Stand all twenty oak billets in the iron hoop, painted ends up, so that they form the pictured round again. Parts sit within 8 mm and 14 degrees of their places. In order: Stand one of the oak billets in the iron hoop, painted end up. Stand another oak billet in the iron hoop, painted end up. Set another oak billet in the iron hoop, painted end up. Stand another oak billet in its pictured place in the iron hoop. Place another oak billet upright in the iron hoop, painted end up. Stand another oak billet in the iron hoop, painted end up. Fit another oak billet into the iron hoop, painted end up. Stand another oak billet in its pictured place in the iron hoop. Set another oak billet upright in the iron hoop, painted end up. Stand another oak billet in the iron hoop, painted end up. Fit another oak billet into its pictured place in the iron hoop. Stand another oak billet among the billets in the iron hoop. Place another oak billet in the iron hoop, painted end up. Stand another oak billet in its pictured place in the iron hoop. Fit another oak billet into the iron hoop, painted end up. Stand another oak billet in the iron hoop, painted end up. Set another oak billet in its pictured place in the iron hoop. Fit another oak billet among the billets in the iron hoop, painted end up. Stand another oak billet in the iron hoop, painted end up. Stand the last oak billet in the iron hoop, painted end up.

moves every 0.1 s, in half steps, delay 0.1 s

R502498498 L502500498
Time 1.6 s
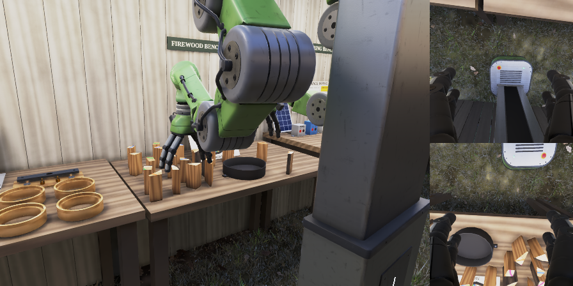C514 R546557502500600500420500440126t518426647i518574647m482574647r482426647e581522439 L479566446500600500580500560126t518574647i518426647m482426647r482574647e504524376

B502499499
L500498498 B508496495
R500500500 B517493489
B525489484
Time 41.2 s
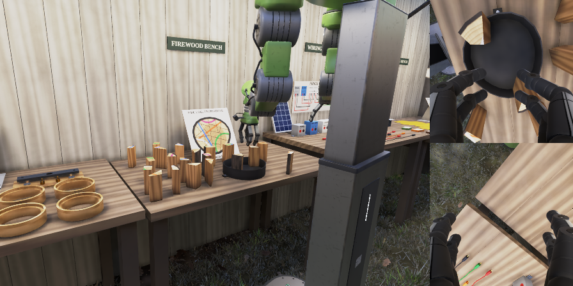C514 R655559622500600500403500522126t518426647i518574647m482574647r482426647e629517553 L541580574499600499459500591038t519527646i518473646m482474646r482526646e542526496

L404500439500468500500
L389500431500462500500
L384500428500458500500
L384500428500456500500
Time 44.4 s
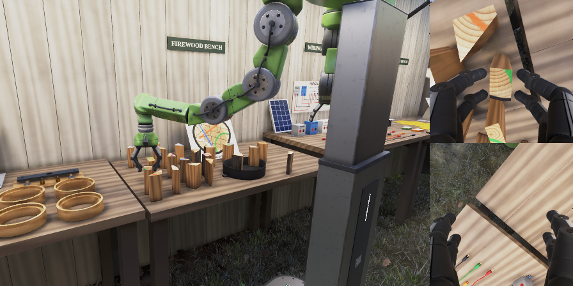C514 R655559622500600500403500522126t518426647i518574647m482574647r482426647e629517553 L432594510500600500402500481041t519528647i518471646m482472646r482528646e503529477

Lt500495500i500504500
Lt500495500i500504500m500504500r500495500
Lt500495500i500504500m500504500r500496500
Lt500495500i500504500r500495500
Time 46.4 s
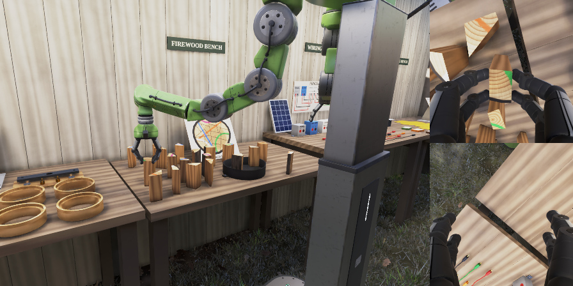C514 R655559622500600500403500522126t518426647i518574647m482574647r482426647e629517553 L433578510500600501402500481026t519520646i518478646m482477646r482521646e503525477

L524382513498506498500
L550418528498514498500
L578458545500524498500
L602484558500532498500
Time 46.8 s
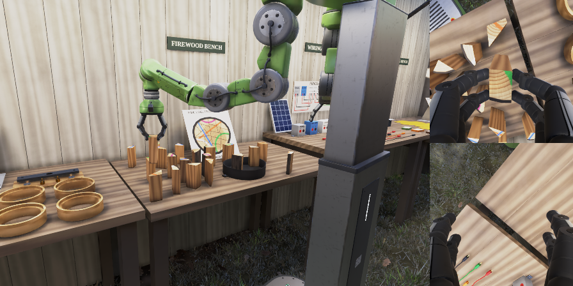C514 R655559622500600500403500522126t518426647i518574647m482574647r482426647e629517553 L443561516499600500400499491026t519520646i518478646m482477646r482521646e508519479

L615494564500538498500
L619498566500540498500
L621500566500542498500
Re500502502 L621500566500544498500e553492502
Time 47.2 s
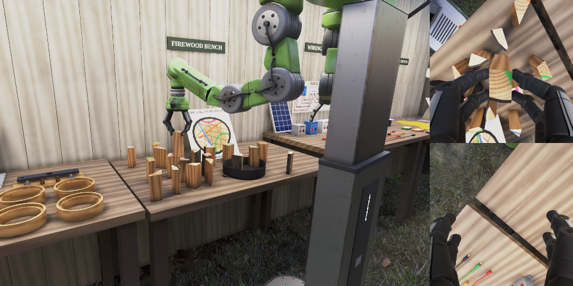C514 R655559622500600500403500522126t518426647i518574647m482574647r482426647e629517553 L468560531499600500402499521026t519520646i518478646m482477646r482521646e522520480

L617500564500544498500
L619500566502546498500
L619500566502546498500
L619500566500546498500
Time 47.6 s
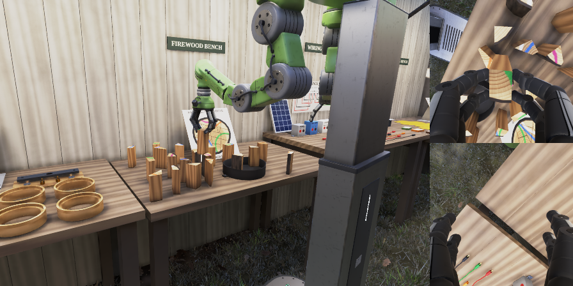C514 R655559622500600500403500522126t518426647i518574647m482574647r482426647e629517553 L494560545499600500415500552026t519520646i518478646m482477646r482521646e531519481

L617500566500546498500
L617500566502546498500
L619498566502546498500
L619498564502542498500
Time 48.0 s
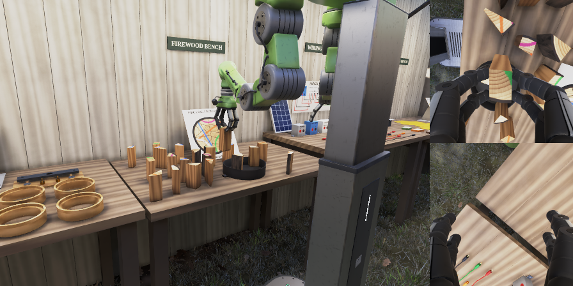C514 R655559622500600500403500522126t518426647i518574647m482574647r482426647e629517553 L520560560499600499437500578026t519520646i518478646m482477646r482521646e537518488

L619498564502540498500
L619498566502540498500
L615498564502538498500
L604500558502532498500
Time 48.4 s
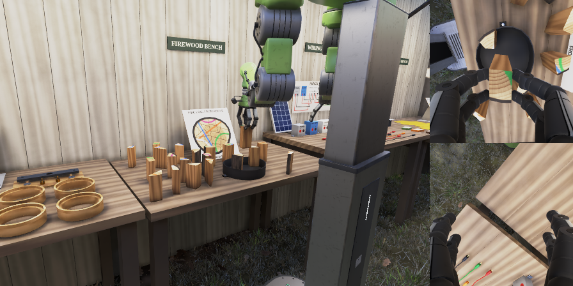C514 R655559622500600500403500522126t518426647i518574647m482574647r482426647e629517553 L545560575500600499463501593026t519520646i518478646m482477646r482521646e544516500

L586502548502526498500
L558506529502516498500
L530512512502508498500
L510508503
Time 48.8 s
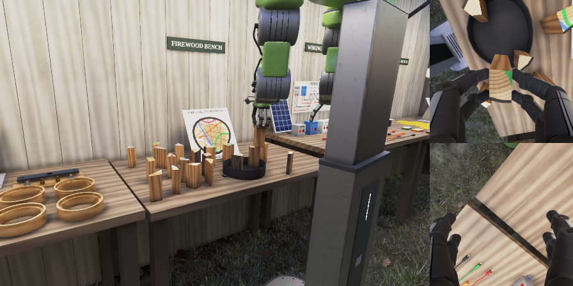C514 R655559622500600500403500522126t518426647i518574647m482574647r482426647e629517553 L559562582500600499475501597026t519520646i518478646m482477646r482521646e549515508

hold
hold
L500498498502500500500
hold
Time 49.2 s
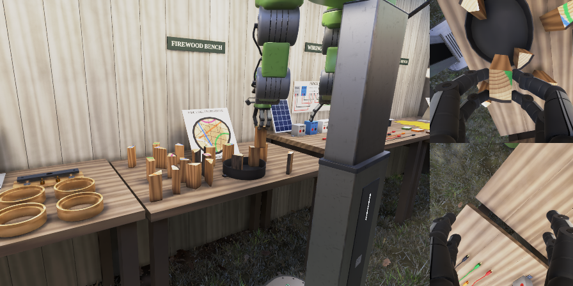C514 R655559622500600500403500522126t518426647i518574647m482574647r482426647e629517553 L559563583501600499476501597026t519520646i518478646m482477646r482521646e550515508

hold
hold
hold
L498498496
L497498494
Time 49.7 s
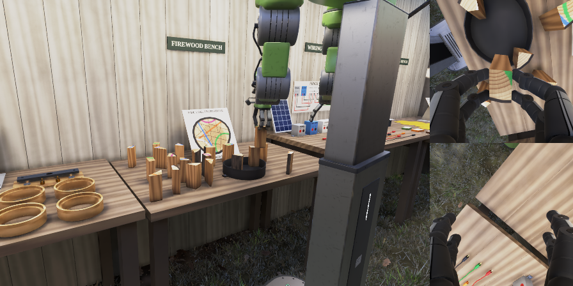C514 R655559622500600500403500522126t518426647i518574647m482574647r482426647e629517553 L559563583501600500476501597026t519520646i518478646m482477646r482521646e549515507

hold
hold
hold
L500506496500502500500
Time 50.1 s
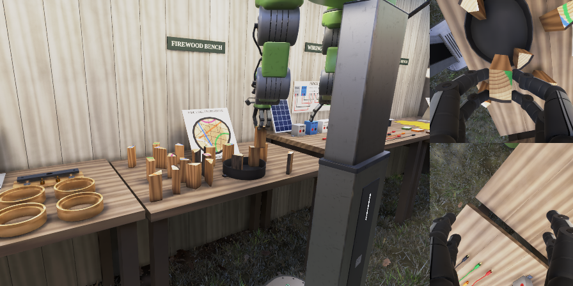C514 R655559622500600500403500522126t518426647i518574647m482574647r482426647e629517553 L559563582501600500476500597026t519520646i518478646m482477646r482521646e549515507

L500516496
L500532496
L500546496
L500558496500500500500
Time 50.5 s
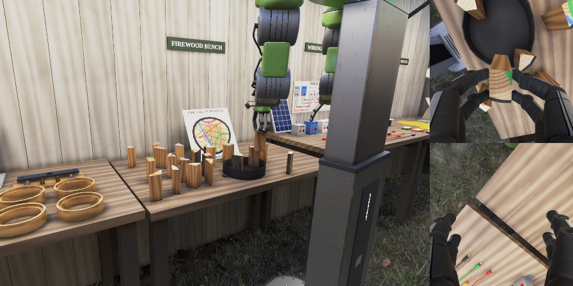C514 R655559622500600500403500522126t518426647i518574647m482574647r482426647e629517553 L559570582501600499477501597026t519520646i518478646m482477646r482521646e549519507

L500562498
L500554498
L500546496
L501540496
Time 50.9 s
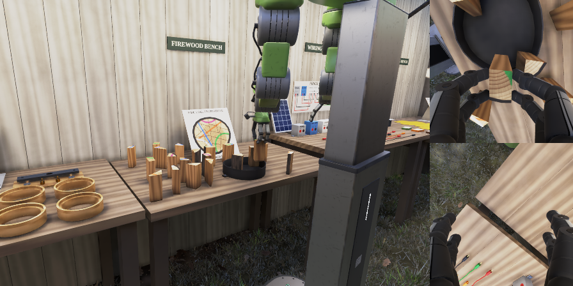C514 R655559622500600500403500522126t518426647i518574647m482574647r482426647e629517553 L559583582501600499477501597026t519520646i518478646m482477646r482521646e549524506

L502538498
L502536498500502500500
L502532498
L502522498
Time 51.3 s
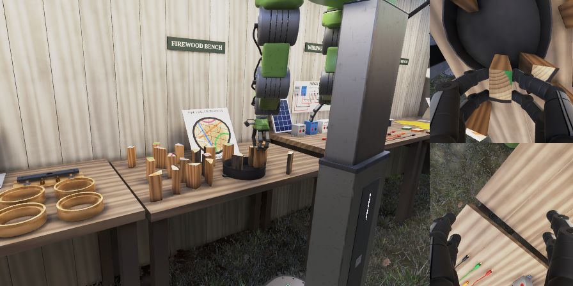C514 R655559622500600500403500522126t518426647i518574647m482574647r482426647e629517553 L559591582501600498477502597026t519520646i518478646m482477646r482521646e549526506

L502510498502500500500t500490497i500516495m500517494r500485495
L500504496t500497499i500505499m500506499r500495499
Lt500501500i500499500m500499500r500501500
Lt500501500i500499500r500501500
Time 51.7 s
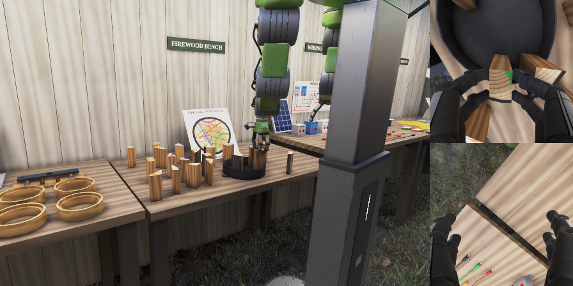C514 R655559622500600500403500522126t518426647i518574647m482574647r482426647e629517553 L559593582501600499477501597028t519521646i518477646m482476646r482522646e549526506

Lt500502500i500498500m500498500r500501500
Lt500502500i500498500m500498500r500502500
Lt500503500i500497500m500497500r500503500
hold
Lt500503500i500499500m500499500
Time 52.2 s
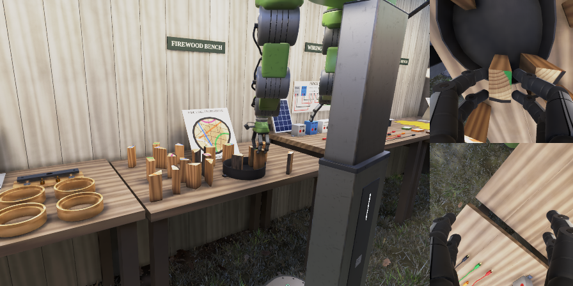C514 R655559622500600500403500522126t518426647i518574647m482574647r482426647e629517553 L559593582501600499477501597036t519525646i518473646m482472646r482526646e549526506

Lr500501500
Lt500502500r500501500
Lr500501500
Lr500501500
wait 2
L500480496
L500462496m500501500r500499500
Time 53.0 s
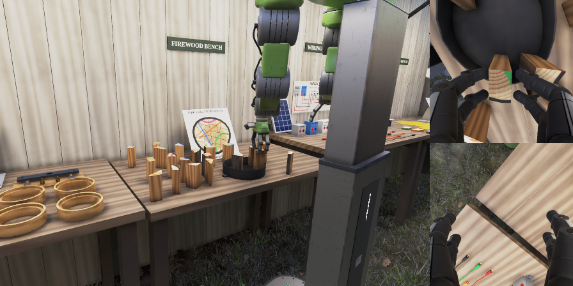C514 R655559622500600500403500522126t518426647i518574647m482574647r482426647e629517553 L559591582501600499477501597038t519527646i518473646m482472646r482527647e549526506

L493446495500498500500r500499500
L485440490500494500500r500500501
L459458479500484500500r500501500
L429484466498474500500
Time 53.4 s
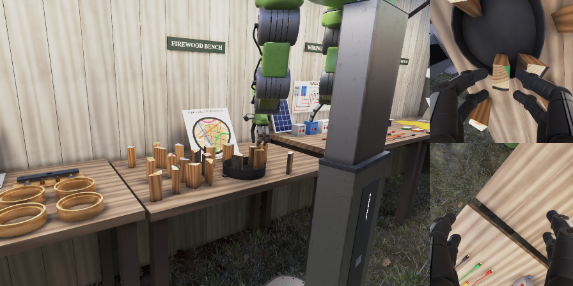C514 R655559622500600500403500522126t518426647i518574647m482574647r482426647e629517553 L555581580501600500472500596038t519527646i518473646m482473646r482527647e547525503

L406498455498464500500
L390500445500458500500
L385500438500454500500
L385500434498450502500
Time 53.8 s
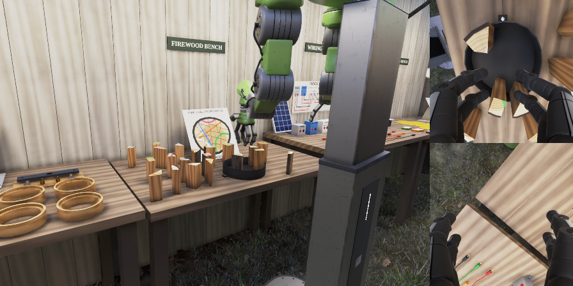C514 R655559622500600500403500522126t518426647i518574647m482574647r482426647e629517553 L532580569502600500444501583038t519527646i518473646m482473646r482528647e540529493

L389500431498450502500
L390500429498450502500r500499500
L392500427498448502500
L394500422500446502500
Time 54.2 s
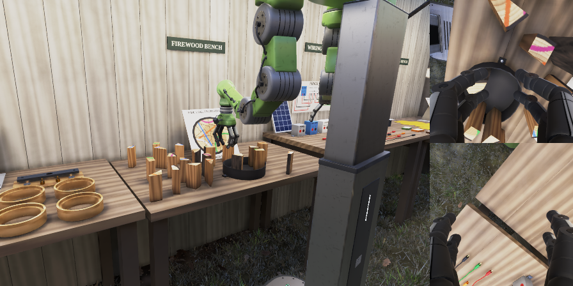C514 R655559622500600500403500522126t518426647i518574647m482574647r482426647e629517553 L508580554501600500417501555038t519527646i518473646m482473646r482527647e534531483

L395500420500446502500
L397500416498446502500
L401500414498444500500
L402500411498444500500
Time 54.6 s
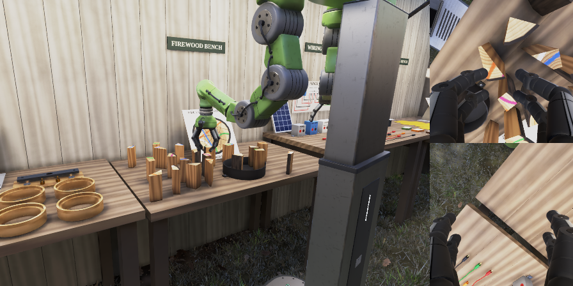C514 R655559622500600500403500522126t518426647i518574647m482574647r482426647e629517553 L485580536501600501401501517038t519527646i518473646m482473646r482527647e531533476

L406500409498444502500
L410500408498446502500
L421510415498452502500
L437520429498460502500
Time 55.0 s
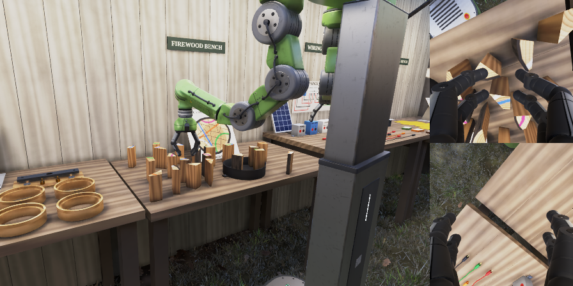C514 R655559622500600500403500522126t518426647i518574647m482574647r482426647e629517553 L466581517501600501403501477038t519527646i518473646m482473646r482527647e526534472

L460522453498474502500
L479520474498486500500
L493512491
L498502498
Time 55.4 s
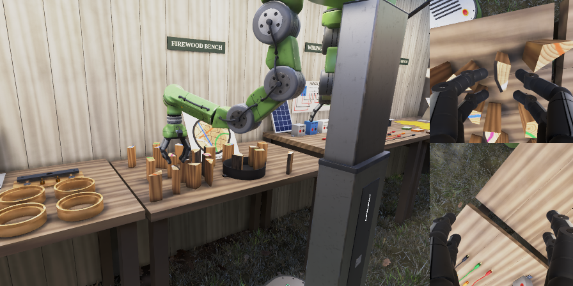C514 R655559622500600500403500522126t518426647i518574647m482574647r482426647e629517553 L460585511501600500407501464038t519527646i518473646m482473646r482527647e525535471

hold
L502500498
hold
hold
hold
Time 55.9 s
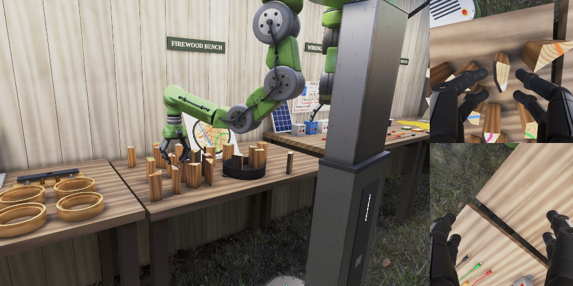C514 R655559622500600500403500522126t518426647i518574647m482574647r482426647e629517553 L460585511500600500407500464038t519527646i518473646m482473646r482527647e525535471

L502500500
hold
hold
hold
L500510498
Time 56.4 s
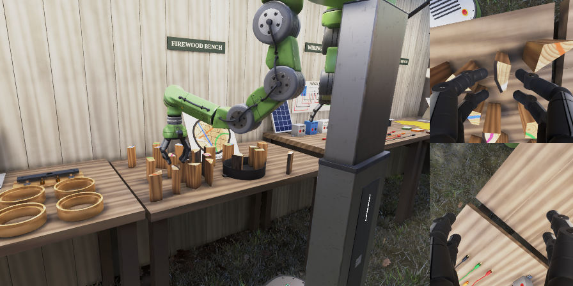C514 R655559622500600500403500522126t518426647i518574647m482574647r482426647e629517553 L461585511500600500407500464038t519527646i518473646m482473646r482527647e525535471

L500522498
L500528498500500502500
L500530498
L500526498
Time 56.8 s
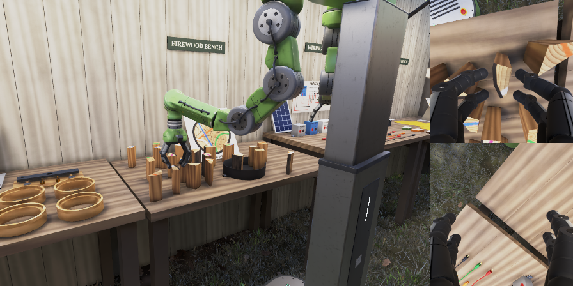C514 R655559622500600500403500522126t518426647i518574647m482574647r482426647e629517553 L461591511500600500407500464038t519527646i518473646m482473646r482527647e525537470

L500520498t500498500i500502500m500502500r500497500
L500512498t500495500i500504500m500505500r500495500
Li500504500r500495500
Lt500496500i500504500m500505500r500495500
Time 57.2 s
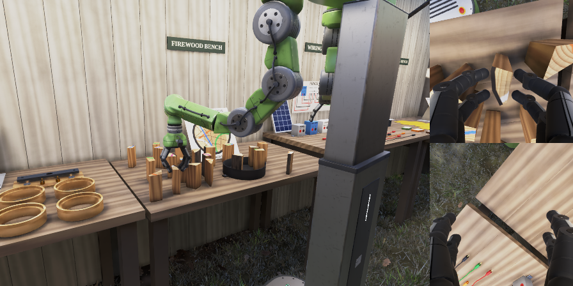C514 R655559622500600500403500522126t518426647i518574647m482574647r482426647e629517553 L460594511500600500407500464031t519523646i518476646m482477646r482523647e525538470

Lt500496500i500504500m500505500r500495500
Lt500496500i500504500r500495500
Lt500501500i500499500m500504500r500495500
Lt500501500m500505500r500495500
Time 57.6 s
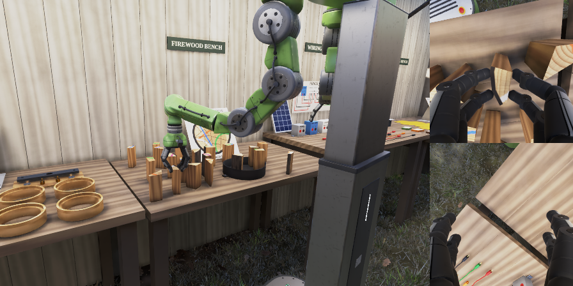C514 R655559622500600500403500522126t518426647i518574647m482574647r482426647e629517553 L460594511500600500407499464028t519521647i518477647m482481646r482518647e526538470

Lr500495500
Lm500505500r500499500
Lt500495499i500507499m500506498r500494498
Lt500490497i500514496m500513495r500487494
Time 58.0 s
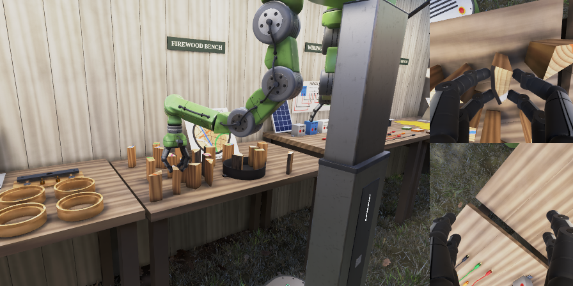C514 R655559622500600500403500522126t518426647i518574647m482574647r482426647e629517553 L460594511500600500407499464029t519522647i518477646m482484647r482516647e526538470

Lt500486495i500520493m500519491r500480491
Lr500480491
Lt500487495
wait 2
L502482498
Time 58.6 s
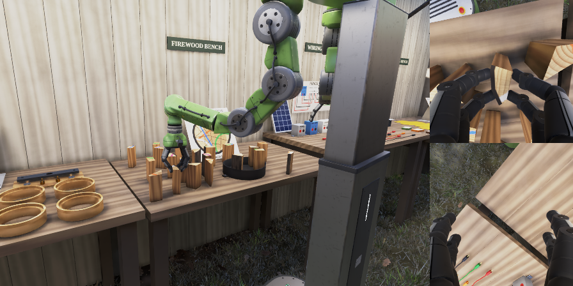C514 R655559622500600500403500522126t518426647i518574647m482574647r482426647e629517553 L460594511500600500407500464025t519520646i518479646m482485646r482514646e526538470

L502460498
L500422498
L500390498t500487495i500520492m500519491r500480491
L505376505500506498500t500486495
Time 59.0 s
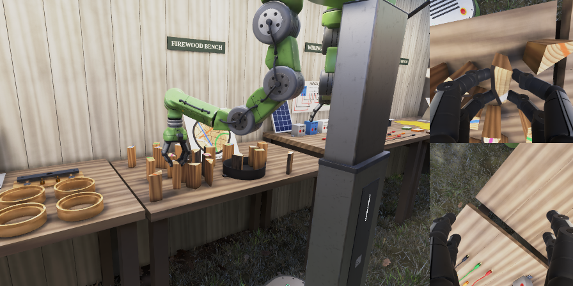C514 R655559622500600500403500522126t518426647i518574647m482574647r482426647e629517553 L460582511499600500407499464025t519520646i518479646m482485646r482514646e525533471

L512382517500514498500
L529416543500530500500
L549454571500550500500
L567480586500564498500
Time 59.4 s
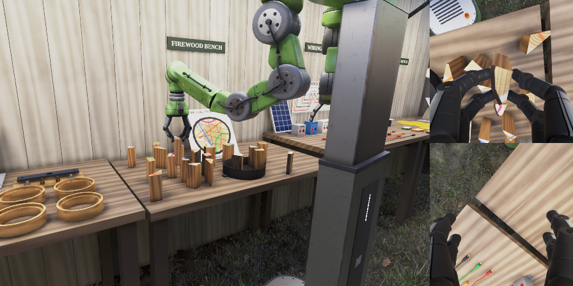C514 R655559622500600500403500522126t518426647i518574647m482574647r482426647e629517553 L465561518499600500402499481024t519520646i518479646m482485646r482514646e524523475

L580492595500572498500
L594498591500578500500
L603500582502578500500
L610498571502578500500
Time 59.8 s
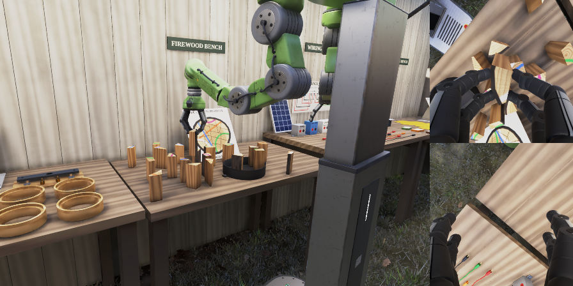C514 R655559622500600500403500522126t518426647i518574647m482574647r482426647e629517553 L484560539499600499407499536024t519520646i518479646m482485646r482514646e529521480

L616498560502578498500
L622498545502576498500
L625498535502576498500
L630500524502578498500
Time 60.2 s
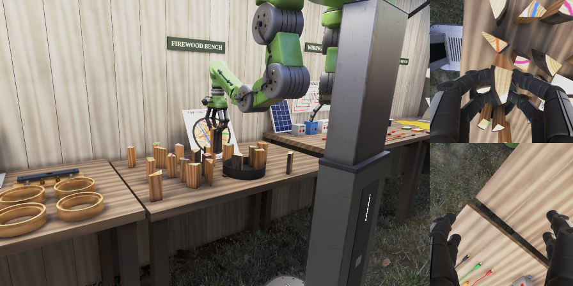C514 R655559622500600500403500522126t518426647i518574647m482574647r482426647e629517553 L510560551499600500442499581024t519520646i518479646m482485646r482514646e536519482

L628500512502578498500
L615500502500570500500
L596502496500556498500
L562510494502536498500
